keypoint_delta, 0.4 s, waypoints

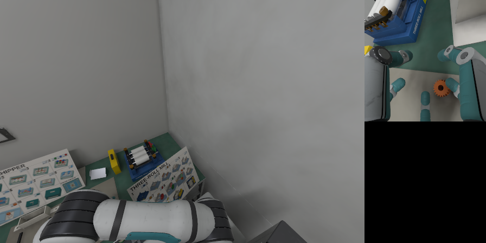R -404 811 266, 29 56 78, -20 83 -52, 78, tips 0 -46 147, 44 -14 147, 28 38 147, -28 38 147, -44 -14 146. Base. Camera 905, 0 60 80, 100 0 0

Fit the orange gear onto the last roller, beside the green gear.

R501534503501503497502495502t500500500i500500500m499499500r501499500l500500500
